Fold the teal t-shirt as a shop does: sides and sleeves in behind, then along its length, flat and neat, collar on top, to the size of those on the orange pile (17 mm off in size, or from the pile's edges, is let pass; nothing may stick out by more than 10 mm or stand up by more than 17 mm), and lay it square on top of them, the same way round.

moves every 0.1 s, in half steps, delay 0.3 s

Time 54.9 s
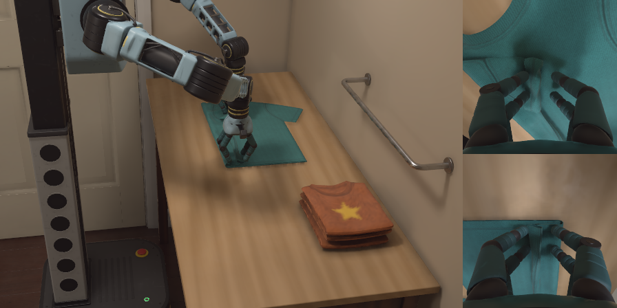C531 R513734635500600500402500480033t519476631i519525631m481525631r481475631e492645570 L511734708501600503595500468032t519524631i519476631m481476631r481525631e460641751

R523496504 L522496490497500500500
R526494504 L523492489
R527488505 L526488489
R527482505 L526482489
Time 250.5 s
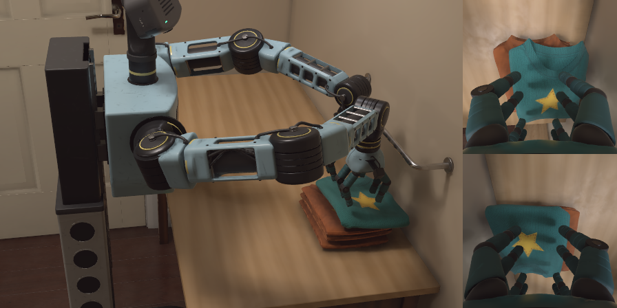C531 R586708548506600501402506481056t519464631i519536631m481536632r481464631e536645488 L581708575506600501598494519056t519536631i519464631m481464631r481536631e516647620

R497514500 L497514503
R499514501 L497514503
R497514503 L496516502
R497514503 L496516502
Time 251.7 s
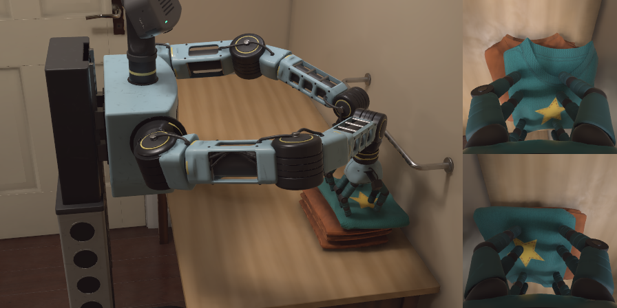C531 R586715548506600501402506481056t519464631i519536631m481536632r481464631e536648488 L581715575506600501598494519056t519536631i519464631m481464631r481536631e516651620

R496516502 L496516502
R499514501 L497516503
R499516501 L497516503
R499514501 L499514501
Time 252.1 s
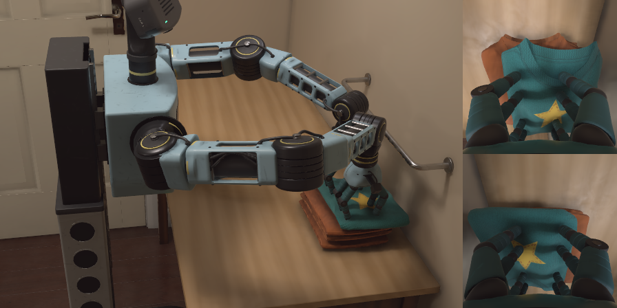C531 R586718548506600501402506481055t519464631i519536631m481536632r481464631e537649488 L581718575506600501598494519056t519536631i519464631m481464631r481536631e517652620

R499498501 L499498501
L499494501
hold
R499498501
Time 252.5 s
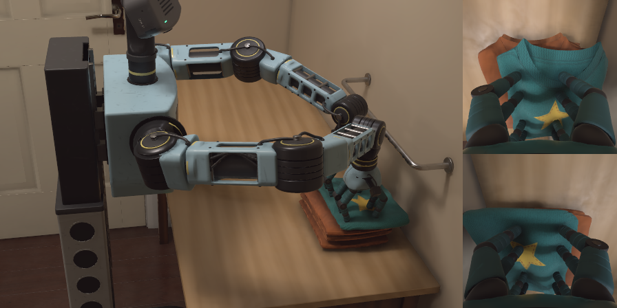C531 R586719548506600502402506481055t519464631i519535631m481536631r481464631e537649488 L581720575506600501598494519055t519536631i519465631m481465631r481535631e517653620

hold
hold
hold
L499502501
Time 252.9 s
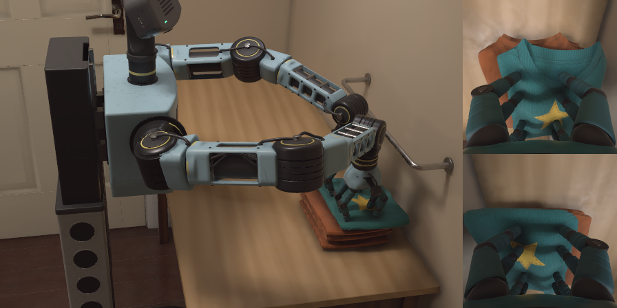C531 R586719548506600502402506481055t519464631i519536631m481536631r481464631e537649488 L581719575506600501598494519055t519536631i519464631m481465631r481535631e517652620

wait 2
L496502502
hold
R499502501 L497502503
L499502501
R499500501
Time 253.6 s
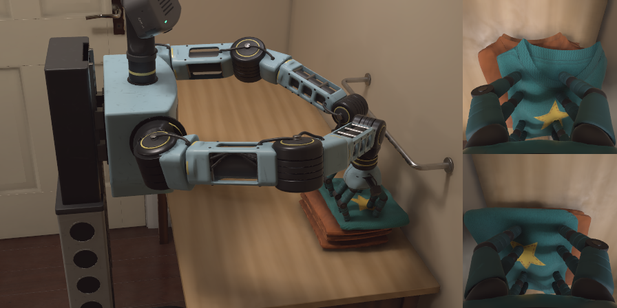C531 R586719548506600502402506481055t519464631i519536631m481536631r481464631e537649488 L581719575506600501598494519055t519536631i519464631m481465631r481535631e517652620

R497500500 L496500502
R496500502
R494500500 L493502502
R492500500 L492502500
R489500501 L489502501
R487500499 L487500499
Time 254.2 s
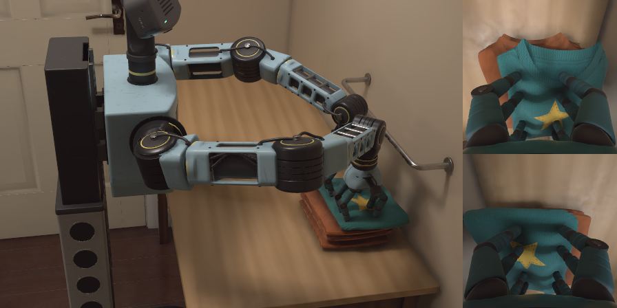C531 R586719548506600502402506481055t519464631i519536631m481536631r481464631e537649488 L581720575506600501598494519055t519536631i519465631m481465631r481535631e517652620

R487500499 L487500499
R487502499 L486500501
R487500499 L487500502
R489500501 L487500502
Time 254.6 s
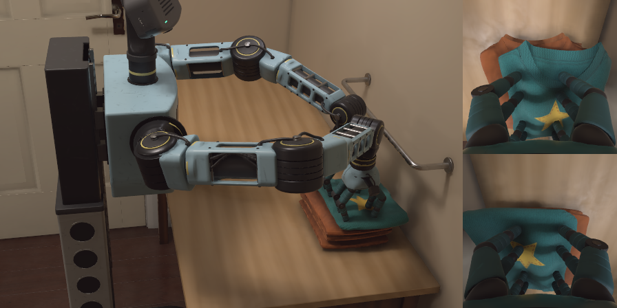C531 R585719548506600502402506481055t519464631i519535631m481535631r481464631e536649487 L579720575506600501598494519055t519536631i519465631m481465631r481536631e517652622

R489500501 L489500501
R489502501 L487502499
R489502501 L487502499
R489500501 L487500502
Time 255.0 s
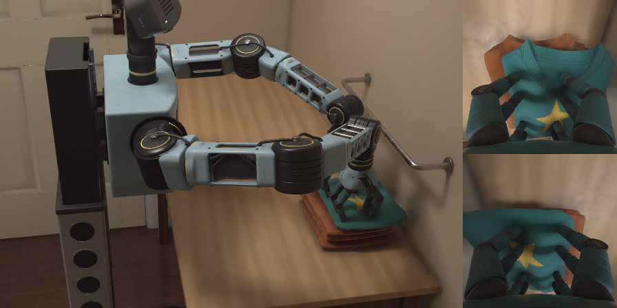C531 R583719548506600502402506481055t519464631i519535631m481535631r481464631e536649486 L578720575506600501598493519055t519536631i519465631m481465631r481536631e517651623

R489500501 L489500501
hold
hold
L496500502
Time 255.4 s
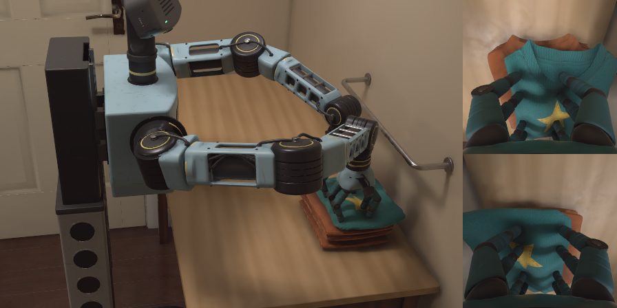C531 R582719548506600501402506481055t519464631i519535631m481535631r481464631e536649485 L576720575506600501598494519055t519536631i519465631m481465631r481537631e516650624

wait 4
R499500501 L499500501
R501500501 L501500501
R504500501 L503500503
R507500501 L506500502
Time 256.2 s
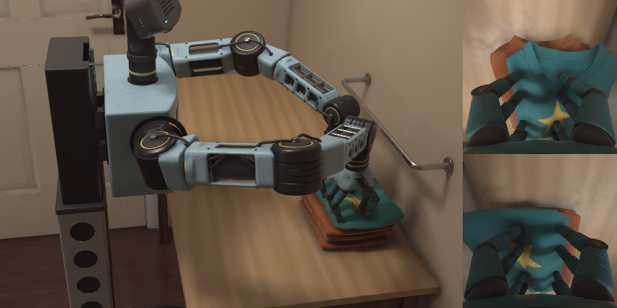C531 R581719548506600501402506481055t519464631i519535631m481535631r481464631e536649485 L576720575506600501598494519055t519536631i519465631m481465631r481537631e516650624

R507500501 L507500504
R509500502 L509502502
R509500502 L509500502
R509500502 L507500501
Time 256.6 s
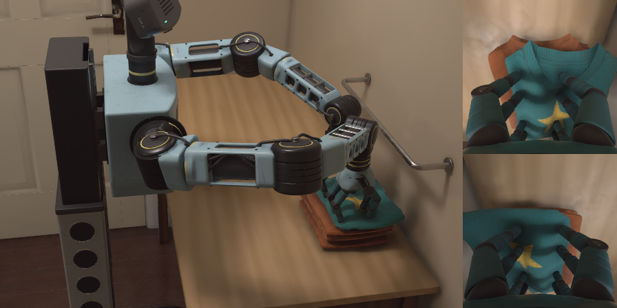C531 R582719548506600501402506481055t519464631i519536631m481536632r481464631e536649486 L577720575506600501598494519055t519536631i519464631m481465631r481535631e517651624

R509502502 L507500501
R509500502 L507500504
R509500502 L507500504
R507500501 L509500502
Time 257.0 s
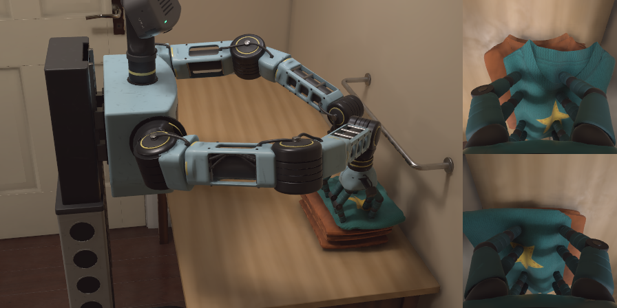C531 R584720548506600501402506481056t519464631i519536631m481536632r481464631e536649486 L579720575506600501598494519055t519536631i519464631m481464631r481535631e517652622

R507500501 L509500502
R506500502
R504500501 L504500501
hold
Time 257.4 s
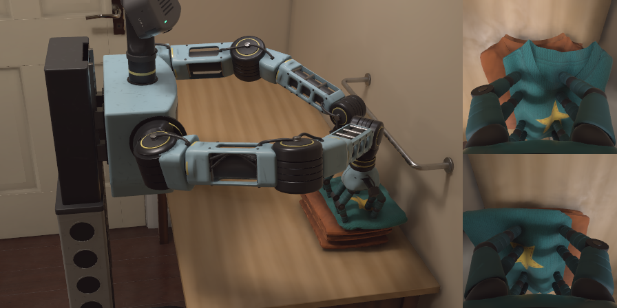C531 R585720548506600501402506480056t519464631i519536631m481536632r481464631e537650487 L580720575506600501598494519055t519536631i519464631m481464631r481535631e517653621

hold
hold
hold
R499496501 L497496503
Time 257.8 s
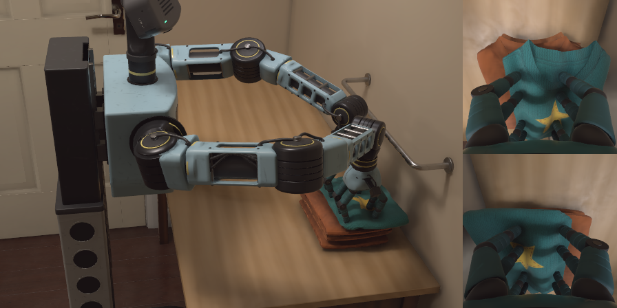C531 R586719548506600501402506481056t519464631i519536631m481536632r481464631e537650488 L581720575506600501598494519055t519536631i519464631m481464631r481535631e517653620

R499482501e501484501 L497482503e501484499
R499464501e501464501 L499464501e500466497
R499446501e501446501 L499446501e500448497
R497436500e500438503 L496436502e500442497
R496436502e500440503 L496436502e500442497
R496510502e505496507 L496510502e502500494
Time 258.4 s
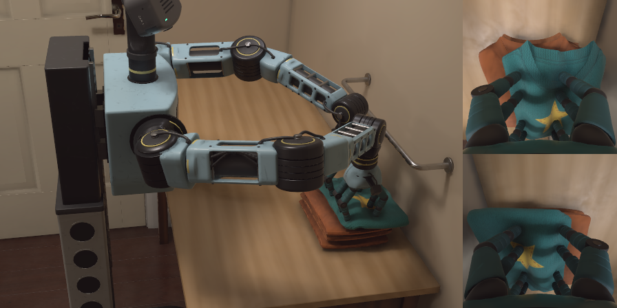C531 R586716548506600502402506481056t519464631i519536631m481536632r481464631e537645488 L581717575506600501598494519055t519536631i519464631m481464631r481535631e517648620

Re503526505 Le501528496
Re500544503 Le500544497
hold
hold
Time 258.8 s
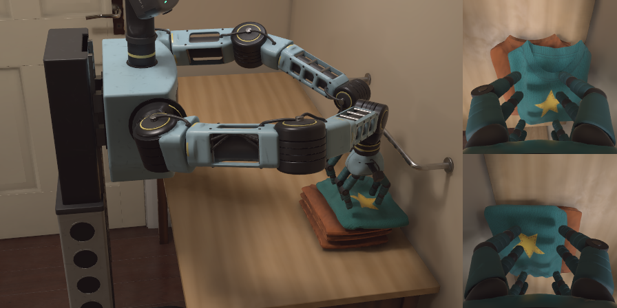C531 R586713548506600501402506481055t519464631i519536631m481536632r481464631e537641488 L581713575506600501598494519055t519536631i519464631m481464631r481535631e517645620

R496494502 L496494502
R497484500e502490504 L496486502e501492496
R499470501e502472504 L499472501e501476496
R499458501e502458504 L497458503e500460497
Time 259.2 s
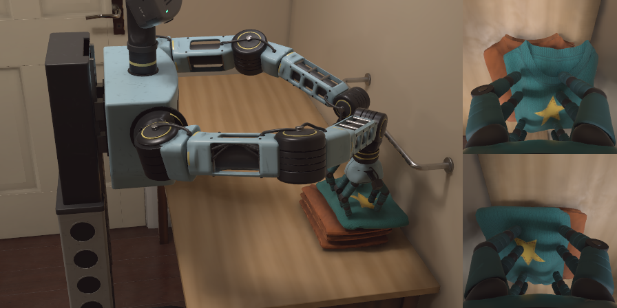C531 R586714548506600502402506481055t519464631i519536631m481536632r481464631e537644487 L581714575506600501598494519055t519536631i519464631m481464631r481535631e517647620

R497454500e502456504 L496454502e500458497
R497464500e502466504 L496462502e500468497
L496478502
R499490501
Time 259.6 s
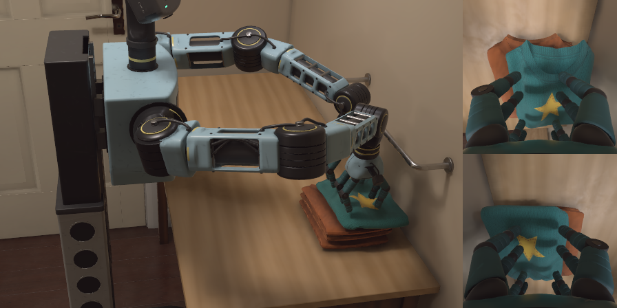C531 R586710548506600502402506481055t519464631i519536631m481536632r481464631e537639488 L581710575506600501598494519055t519536631i519464631m481464631r481535631e517642620

hold
hold
hold
R492496500500500497500 L492496500500500497500
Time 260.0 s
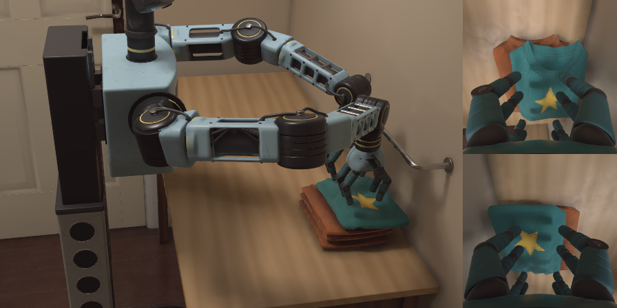C531 R586706548506600501402506481055t519464631i519536631m481536632r481464631e537636488 L581707575506600501598494519055t519536631i519464631m481464631r481535631e517640620

R486496498501500493500 L487494499501500493500
R479494497502500489500 L480492498502500489500
R471494496503500484500 L471490496503500484500
R464494495503500479500 L463490497504500477500
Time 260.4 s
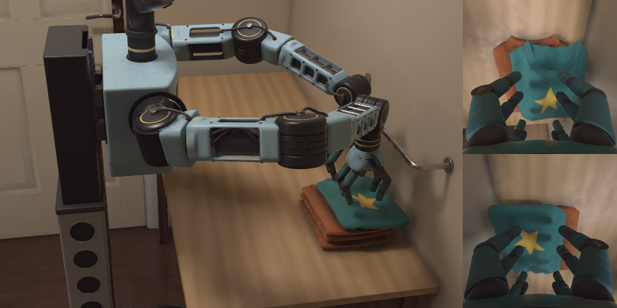C531 R586706548507600502402507481055t519464631i519536631m481536632r481464631e536636487 L581707575507600502598493519055t519536631i519464631m481464631r481535631e517639621

R458494493504500474500 L457492494505500473500
R454494491505500470500 L453494493505500470500
R453496493507500468500 L452496494505500470500
R453498493507500468500 L453496493505500470500
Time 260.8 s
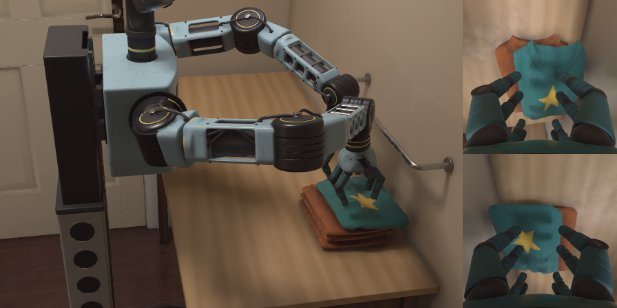C531 R581705547520598504404520481055t519464631i519536631m481536632r481464631e534634481 L576705574521598505596479519055t519536631i519464631m481464631r481535631e515633627

R453500493507500468500 L452500494505502470500
R454502494506500466500 L453502493505500467500
R454506494506500466500 L453506493506500466500
R454510494508500464500 L453510493506500466500e486462471
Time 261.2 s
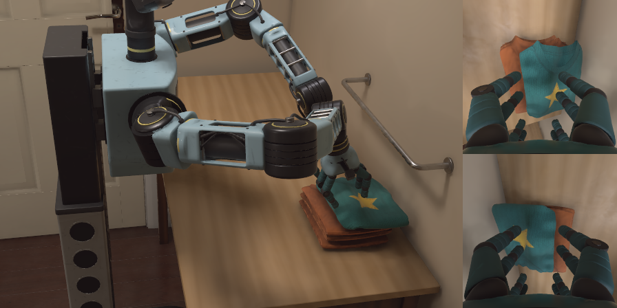C531 R574705545537593507409538482055t519464631i519536631m481536632r481464631e530633473 L569705573537593508591462518055t519536631i519464631m481464631r481535631e513625630

R454516494508500464500 L456516493508500464500
R457520494508500464500e494518486 L457520494508500464500
R459522495506500466500 L460524494506500466500
R463524497506500466500 L461526495505500467500
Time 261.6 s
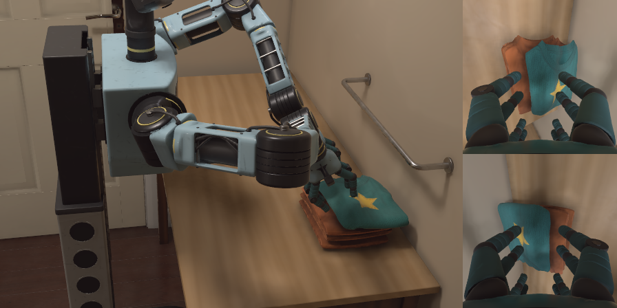C531 R569706544552585510417553484055t519464631i519536631m481536632r481464631e527635468 L563706572552585510583447516055t519536631i519464631m481464631r481535631e511619626

R464528498505500470500 L466530496505500470500e508520461
R470528498505498473500 L471530496505500473500e512532471
R474528499506498478500 L476528497504500477500e514540478
R479524500505500483500e511516512 L480524496502500483500e513538485
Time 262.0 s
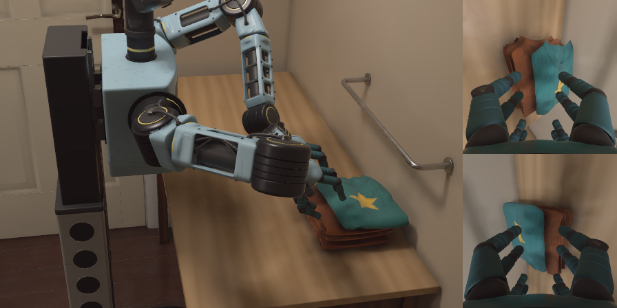C531 R563710543567573512428568486055t519464631i519536631m481536632r481464631e527639467 L558710571567573513572432514055t519536631i519464631m481464631r481535631e511618619

R484518500503500487500e512502519 L484518497501502487500e511530491
Le508522497
L493506502501500496500
hold
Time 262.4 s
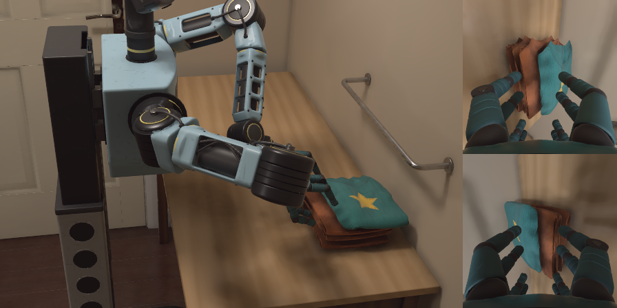C531 R560714543574566515436576488055t519464631i519536631m481536632r481464631e528643468 L555714570574566515564424513055t519536631i519464631m481464631r481535631e513624616

hold
hold
L499498501
hold
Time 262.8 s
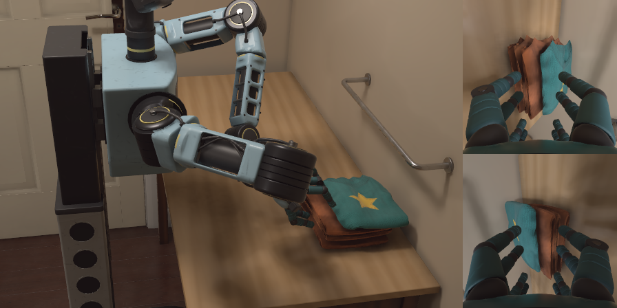C531 R560715543575564515437577488055t519464631i519536631m481536632r481464631e529642469 L555715570575564515563423512055t519536631i519464631m481464631r481535631e513625616

hold
hold
L500498500
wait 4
R500500503 L500498503e503508508
Le505512515
R504500504 L504500504
R507498504 L507500504e507518519
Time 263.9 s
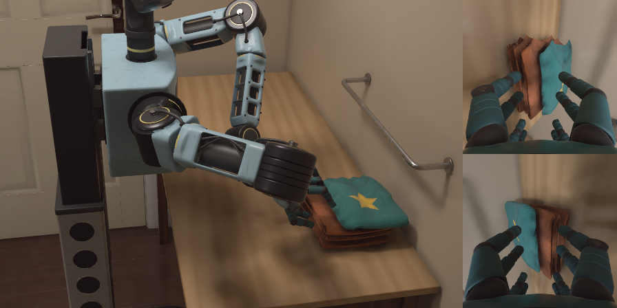C531 R560715543575564515437577488055t519464631i519536631m481536632r481464631e529642469 L555715570575564515563423512055t519536631i519464631m481464631r481535631e513626616

R510498504 L510500504
R511498502 L510498504
R513498503 L512498505
R513498503 L512498505499502501500
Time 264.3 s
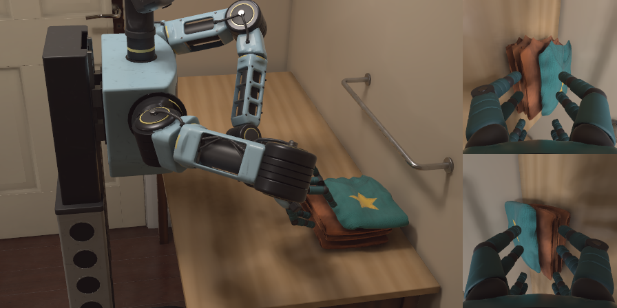C531 R561715543575564515437576488055t519464631i519536631m481536632r481464631e529642469 L556715570575564515563423512055t519536631i519464631m481464631r481535631e514628619

R514498505499500501500 L514500505
R514498505 L514500505
R514498505 L514500505
R513500503 L513500503499500501500
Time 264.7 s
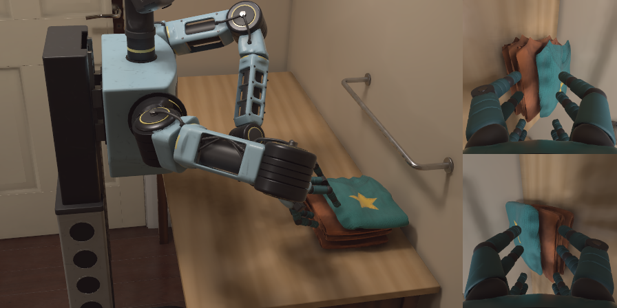C531 R563715543575564515437576488055t519464631i519536631m481536632r481464631e529642469 L558715571575565515563424512055t519536631i519464631m481464631r481535631e514628620

R513500503499500501500 L513500503
R513500503 L512498505
R514498505500500503500 L513498506500500503500
R514498505e498506496 L513500506
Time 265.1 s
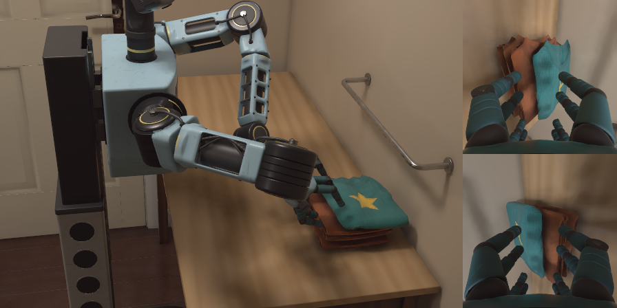C531 R566715544574565515436576487055t519464631i519536631m481536632r481464631e529641470 L561715571574565514564424513055t519536631i519464631m481464631r481535631e515629621

R513498506500500503500e498510493 L513500503500500503500
R513500503 L513500503499500501500
R513500503 L513500503499500501500
R513500503499500501500 L513500503499500501500
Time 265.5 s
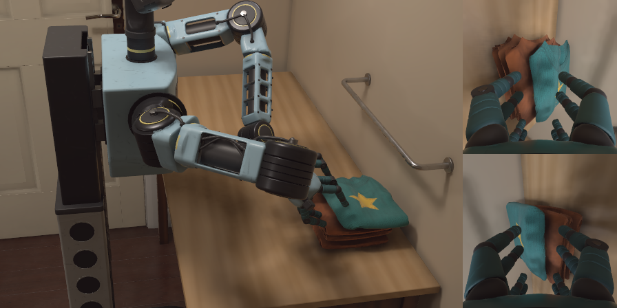C531 R569715545573566514435575487055t519464631i519536631m481536632r481464631e529642470 L563715572573566514565425512055t519536631i519464631m481464631r481535631e515629622

R513502503500500503500 L513502503499500504500
R512502505499500504500 L513502503
R512504505499500504500 L512504505499500504500
R512504505 L512504505
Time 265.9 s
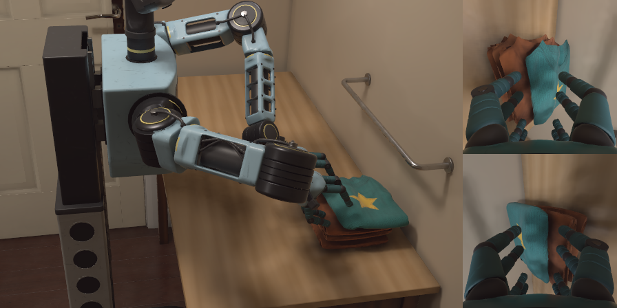C531 R571715545573567514434574487055t519464631i519536631m481536632r481464631e529643470 L566715572573567514566426513055t519536631i519464631m481464631r481535631e515629622

R510506504500500503500 L510506504
R509508502m500500499 L509508505499500501500
R507510501 L506510502
R506510502m500501499 L504512504m500499500
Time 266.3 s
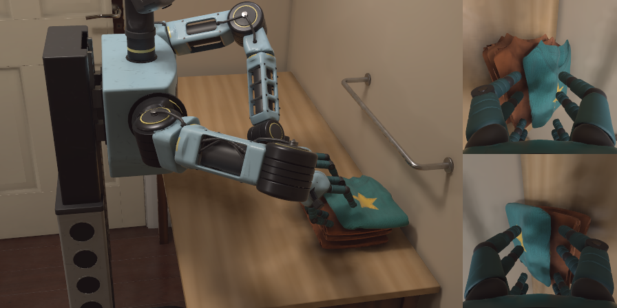C531 R573716545571569514433573487055t519464631i519536631m481535632r481464631e530642471 L568716572571569514568427513055t519536631i519464631m481465631r481535631e515630623

R503510503i500502500m500502499 L503512503i500498501m500498500
R499500501m500503500 L499500501i500497501m500496500
R499496501i500505501m500504501 L499496501i500495501m500495500
Ri500506501m500504501 Li500494501m500493500
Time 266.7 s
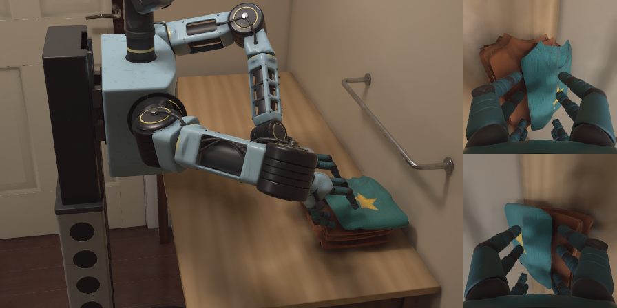C531 R574717546571569514432572487054t519464631i519534631m481535631r481464631e530643471 L569717573571569513568428514054t519536631i519466631m481466631r481535631e515631623

hold
hold
hold
hold
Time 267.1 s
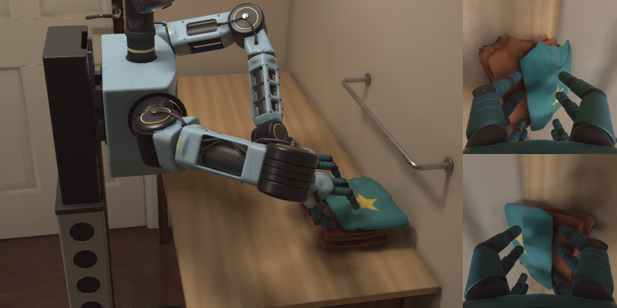C531 R574717546571569514432572487056t519464631i519536631m481537631r481464631e530643471 L569717573571569513568428514055t519536631i519464632m481463631r481535631e515631623

hold
R499500501 L499500501
R501500501 L500500500
R503500503 L503500500
R507500504499500499500i500499499m500498500 L506502502501500499500
R510500504i500497499m500496500 L509502502
R513500503500500497500i500496498m500494500 L511502502503500497500
R513500503i500498500m500498500 L513502503i500503498m500505500
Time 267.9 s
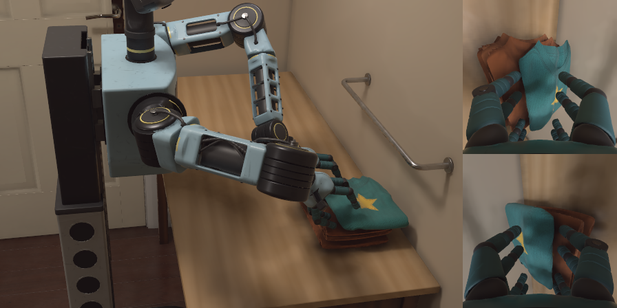C531 R575717546571569514432572487056t519464631i519537631m481537631r481464631e530643471 L569717573571569514568428513057t519536631i519463632m481461631r481535631e515631623

R513498503501500496500i500501500 L513502503501500496500m500508500
R510498504m500502500 L510502504m500509501
hold
Ri500502501 L500498503i500499500m500499500
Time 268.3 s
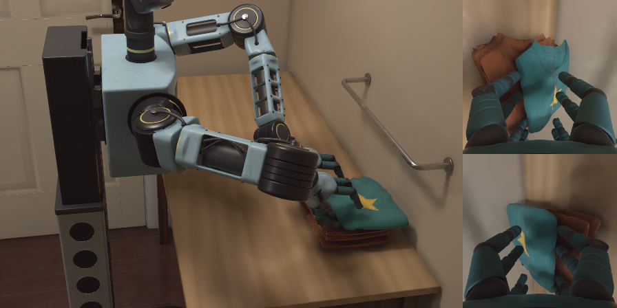C531 R577717546572569514433573487054t519464631i519534631m481534631r481464631e531643472 L571717573571569514567427513055t519536631i519465631m481465631r481535631e515632623

Ri500502501m500503500 Li500499501m500496500
Ri500503502m500504500 Lm500495500
Ri500504501m500503500 L499500501i500498501
R499500501m500503500 Li500497501m500498500
